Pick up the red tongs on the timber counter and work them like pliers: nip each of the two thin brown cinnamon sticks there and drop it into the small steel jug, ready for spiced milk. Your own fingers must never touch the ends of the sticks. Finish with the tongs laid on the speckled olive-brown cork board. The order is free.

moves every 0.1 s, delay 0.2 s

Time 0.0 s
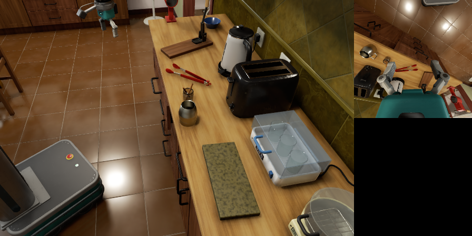C543 R433613491500600500430500572070e408564490

hold
R503500502500498500500
R508500504500495500500
R520500509500488500500
R533500516500479500500
R544500521500472500500
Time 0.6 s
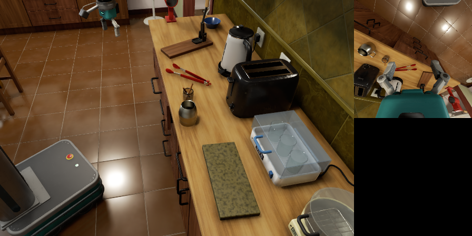C543 R437613493500600500424500565070e412564491

R549500523500469500500
R550500523500469500500
R549500523500469500500
R549500524500468500500
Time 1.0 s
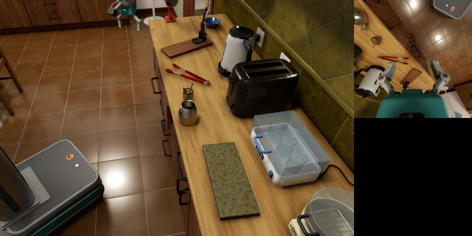C543 R457613502500600500404500527070e432564500

R549500524501468500500
R549500524501468500500
R549500523500469500500
R549500523500469499500
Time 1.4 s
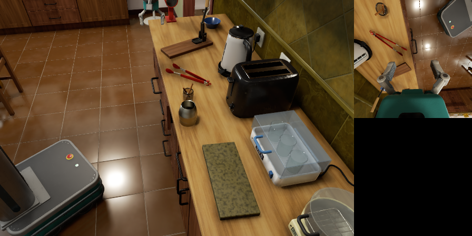C543 R478613513499600500402499480070e454564509

R550500524500468499500
R548500523500469500500
R546500522500471500500
R536500517501477500500
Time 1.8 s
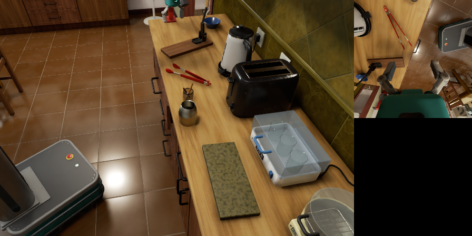C543 R499613523500600500422500438070e475564519

R522500510501485500500
R509499504500493500500
hold
hold
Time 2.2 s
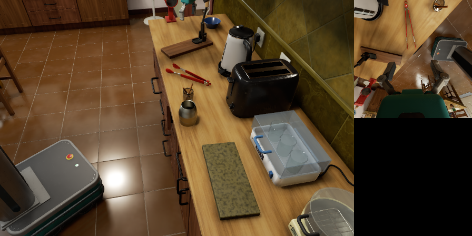C543 R510613529499600500439500420070e486564523

hold
hold
R500501500
R500504500e500505500
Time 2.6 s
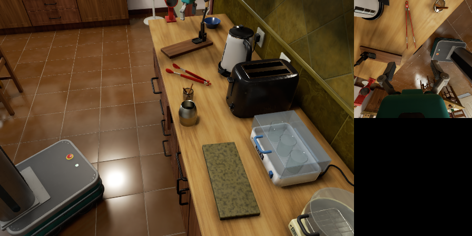C543 R510613529500600500439500421070e486564524

R500509500e500509500
R500514500e499514500
R500518500e500519500
R500522500e499520500
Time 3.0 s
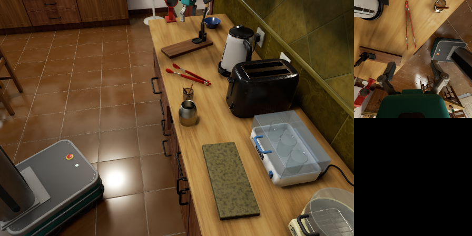C543 R510617529500600500439500421070e486568524

R500526500e499522500
R500529500e499523500
R500529500e499522500
R500529500e499522500
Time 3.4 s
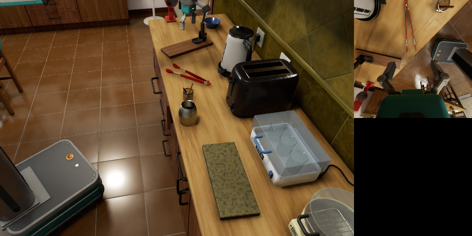C543 R510626529500600500439500421070e486577524

R500528500e499522500
R500528500e499522500
R500529500e499522499
R500529500e499522499
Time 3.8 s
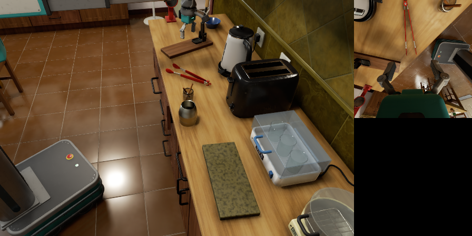C543 R510636529500600500439500421070e486587524

R500529500e499522499
R500529500e499522499
R500529500e499522499
R500529500e499522499
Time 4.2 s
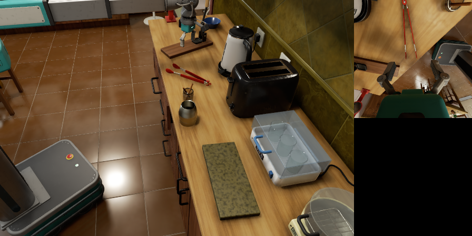C543 R510646529500600500439500421070e486597524

R500528500e499522499
R500529500e499522499
R500528500e499522499
R500528500e499522499
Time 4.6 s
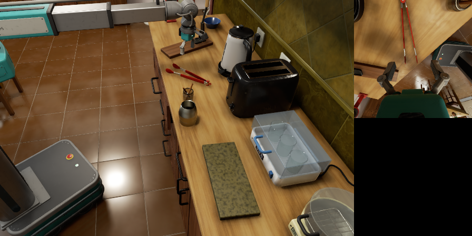C543 R510656529500600500439500421070e486607524

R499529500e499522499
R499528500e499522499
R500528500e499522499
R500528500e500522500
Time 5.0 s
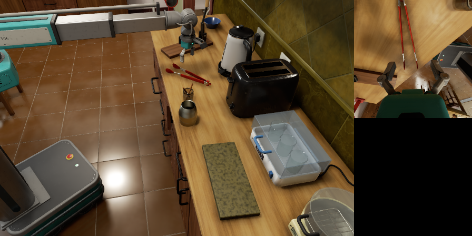C543 R510666529500600500439500421070e486617524

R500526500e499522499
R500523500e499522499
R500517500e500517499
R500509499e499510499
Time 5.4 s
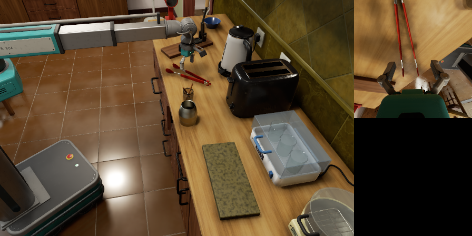C543 R510676529500600500439500421070e486627524

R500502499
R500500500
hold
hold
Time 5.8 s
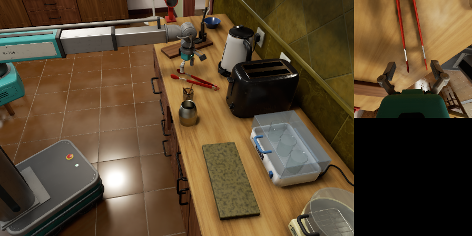C543 R510679529500600500439500421070e486630524

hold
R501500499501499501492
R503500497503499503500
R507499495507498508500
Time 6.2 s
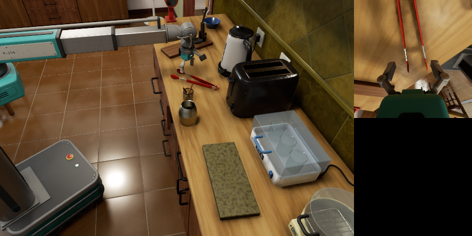C543 R510679529499600500440500420070e486630523

R510497493510496513500
R513495491511496516500
R513492490512496517500
R512489490512496517500
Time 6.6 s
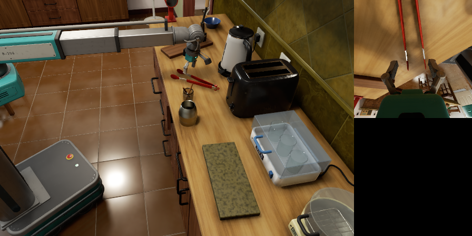C543 R514678526482598512443500418062e498630516

R511488491510496515500
R508491494507497511500
R504494497504498506500
R501497498
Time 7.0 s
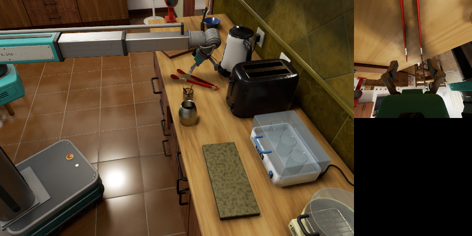C543 R519673523461589524448500415062e513630508

hold
hold
hold
R500502500
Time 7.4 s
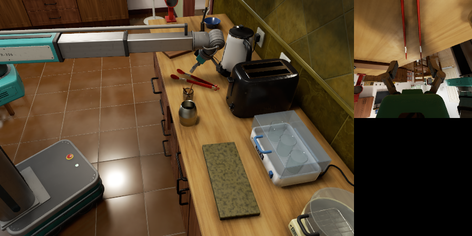C543 R519673522459588525449500414062e515630507

R500508500e501509500
R500517500e501516500
R500524500e500522501
R500527500e499523501
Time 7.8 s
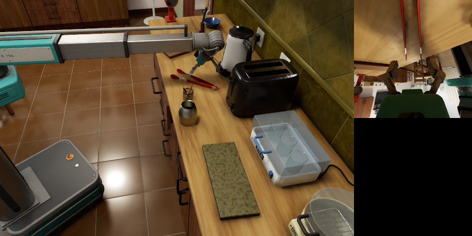C543 R519676522459588525448500414062e515633507

R500527500e499522501
R500524500e501522500
R500519500e503520499
Re502511499
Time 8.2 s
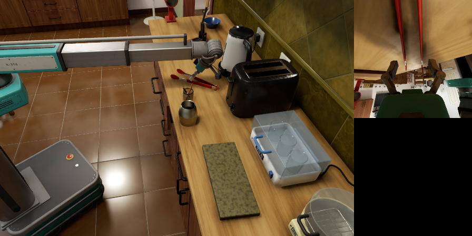C543 R519687522460588525449500414062e514644507

hold
R500498500
hold
hold
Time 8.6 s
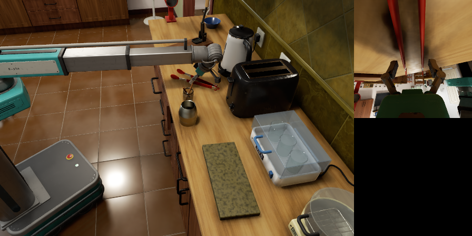C543 R519689522459588525448500414062e515646507

R500500500500500501473
hold
R500500500
hold
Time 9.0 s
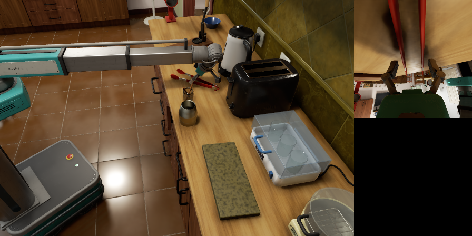C543 R520689522458587525448500414056e515646507

hold
hold
R500500501500500499497
hold
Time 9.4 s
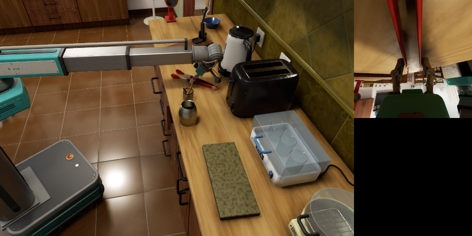C543 R519689522458587525448500414037e515646507

hold
hold
hold
hold
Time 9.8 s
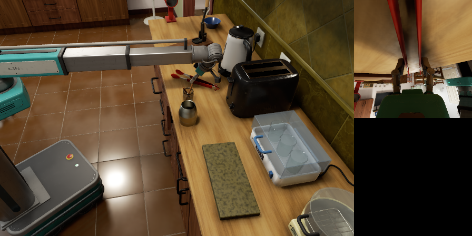C543 R519689522459588525449500414035e515646507

R500499500
R500493500e500494500
R500485500e501485500
R500477500e502480499
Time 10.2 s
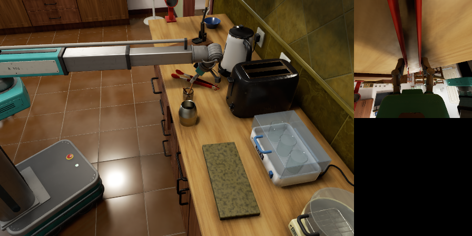C543 R519688522459588525449500414035e515645507

R500472500e503478499
R500470500e503477498
R500471500e502478499
R500471500e502478499
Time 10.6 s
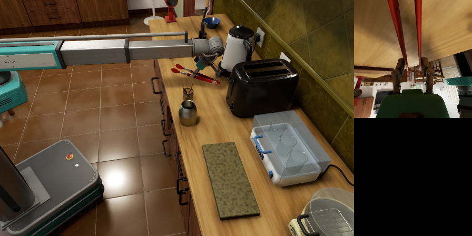C543 R519678522458587526448500414035e515636506

R500472500e501478500
R500472500e501478500
R500473500e500478500
R500477500e499478501
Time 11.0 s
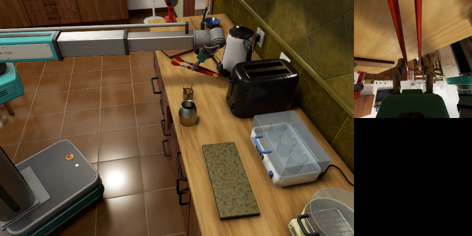C543 R519668522458587526448500414035e515626506

R500484500e498483501
hold
hold
hold
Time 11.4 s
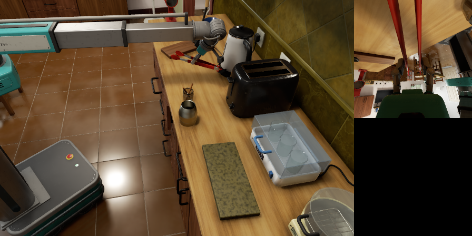C543 R520661522459588525448500414035e515618507

hold
R499499496501503500500
R497499490501508500500
R494499478502517500500
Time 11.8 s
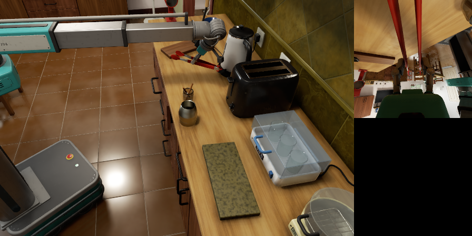C543 R520662522459588526447501415035e515619506

R491498469504525499500
R487498464505529497500
R484498465504531496500
R481498469503533496500
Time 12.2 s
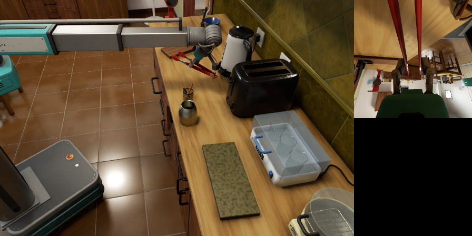C543 R516661510472586542423506437035e505619488

R480498471503533496500
R479498475502532496500
R479499478501532495500
R479499482500532495500
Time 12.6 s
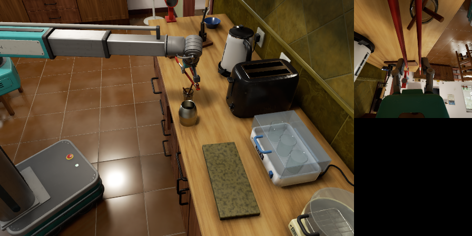C543 R508660497501585553403513481035e483619473

R478499486499532495500
R479499490498533495500
R480499493497533495500
R482499496497532496500
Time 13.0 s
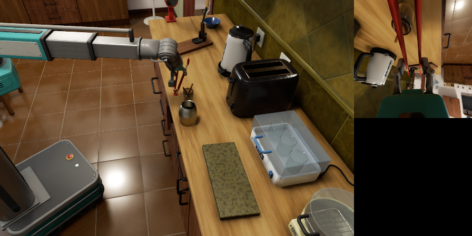C543 R499660491531584544406520529035e459619471

R483499499496532496500
R486500503495533497500
R488500506495533498500
R492500508494532499500
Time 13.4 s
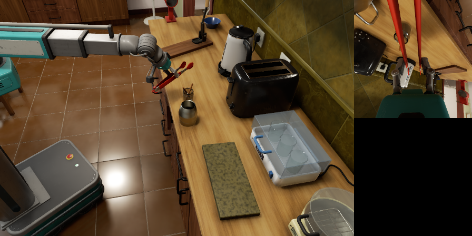C543 R492660490551584518431528567035e442619482

R495500509494532499500
R498499510495531500500
R501499510495529501500
R502499507496521501500
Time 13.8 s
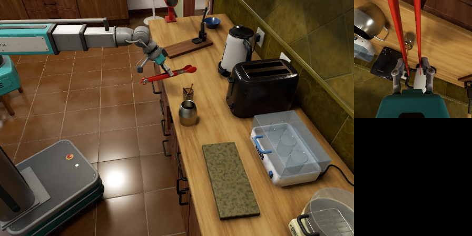C543 R489660494553583486469535589035e438619498

R501500504498512501500
R500500501
R500500500500501500500
R500500500
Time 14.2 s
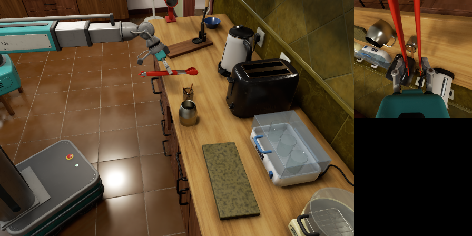C543 R490659496548583472487538592035e442619506

hold
hold
R500502498500500502500
R500504496499501506500
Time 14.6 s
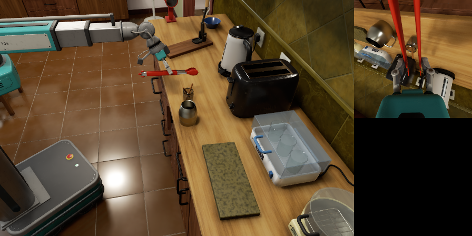C543 R490659496548583472488538592035e442619506

R501507493499501511500
R502509490499501515500
R502508489499501515500
R502506491499500513500
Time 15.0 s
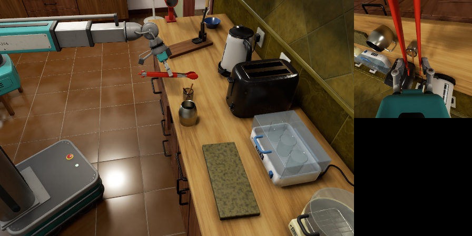C543 R490662493535589471483537591035e449619504

R501503495499500509500
R501502497499500505500
hold
R500500499500500501500
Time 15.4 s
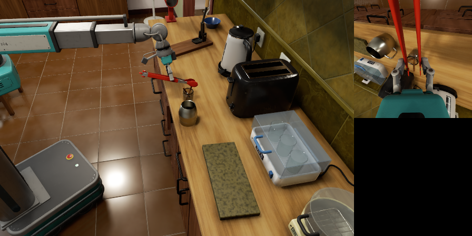C543 R491664490522593469478536591035e456619502

R500499500500500500490
R500499500500500500490
R500499500500500500490
R500500500500500500490
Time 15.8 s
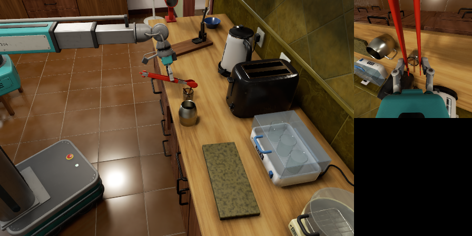C543 R491664490521593469478536591031e456619502

R500500500500500500490
R500500500500500500490
R500499500500500500491
hold
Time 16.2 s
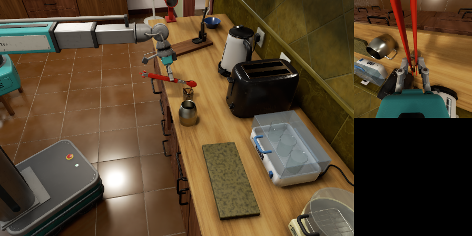C543 R491664490521593469478536591016e456619502

hold
hold
hold
hold
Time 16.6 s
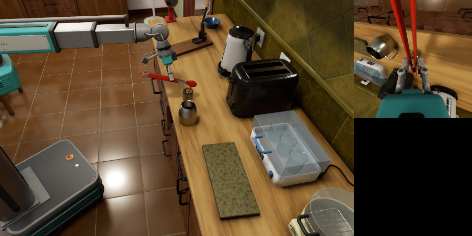C543 R491664490521593469478536591016e456619502

R498499500500500498500
R496498501501500495500
R493496503501500490500
R491493505501500485500
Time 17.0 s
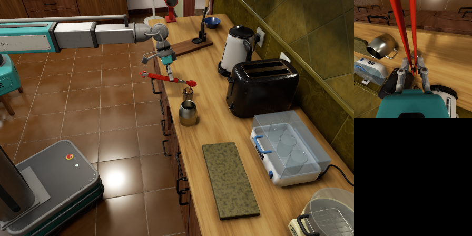C543 R490664490524592469479536591016e454619502

R489490507501500482500
R488487507502501480500
R489486504504502480500
R489485501505504480500
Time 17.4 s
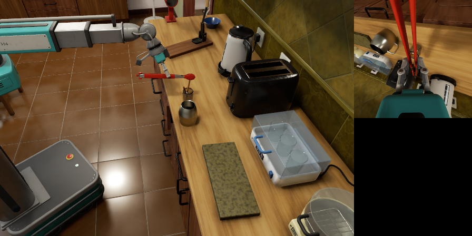C543 R486660493546584471489538592016e439619503

R490486493507509481500
R492488485510514483500
R496492476511519488500
R499496470512522492500
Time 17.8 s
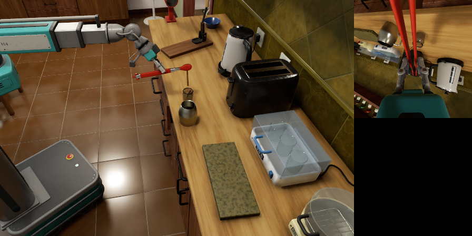C543 R482654490564572473511527596016e426619500

R501499469511523494500
R502500470510522494500
R502500474508519494500
R502500479506515495500
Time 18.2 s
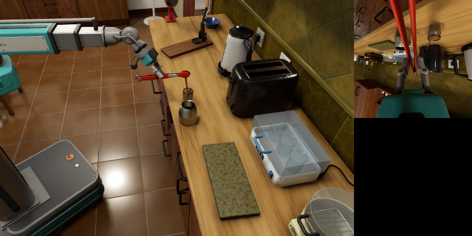C543 R482653477561571464543508590016e428619493

R501499486504510497500
R501499493502505498500
R500499498
hold
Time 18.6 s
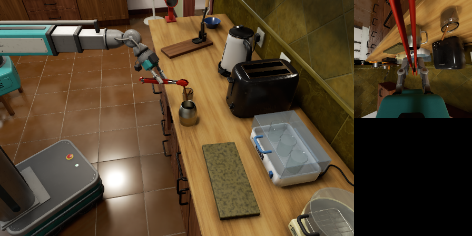C543 R483653471558570459557500582016e430619490

hold
R501503499502500503500
R503507498504500505500
R505512496506500509500
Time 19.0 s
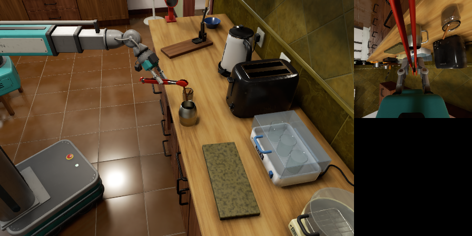C543 R483654470558571460557500582016e430619489

R507516495508500512500
R508516494509500513500
R508514495509500512500
R505509496506500509500
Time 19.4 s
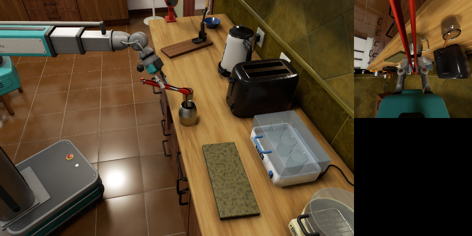C543 R486659468545583468557500582016e439619484

R503505497504500505519
R501502499
hold
hold
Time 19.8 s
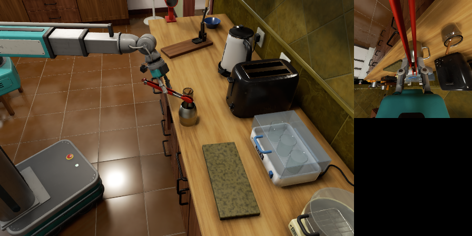C543 R488662467537589474557500582023e445619480

hold
hold
R500500500500500500497
hold
